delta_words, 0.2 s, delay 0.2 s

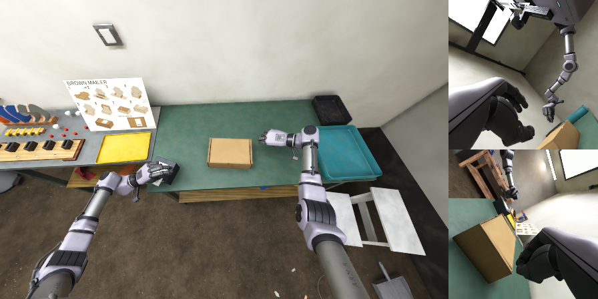R 195 678 407, -40 79 46, -91 -42 -6, 0, tips 15 42 124, 21 52 125, 5 50 125, -12 41 60, -27 39 55. L -253 656 231, 88 34 34, -35 94 -3, 34, tips 14 -22 125, 23 -71 125, 5 -71 125, -11 -40 66, -27 -37 59. Base. Head 8 62. Camera 803, 0 88 47, 100 0 0

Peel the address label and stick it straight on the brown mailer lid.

R right 0t501504499i500497499m500498499r500500500l500500500 L right 0 close 1t500500500i500500500r500500500l500499500 B489501562 E500500
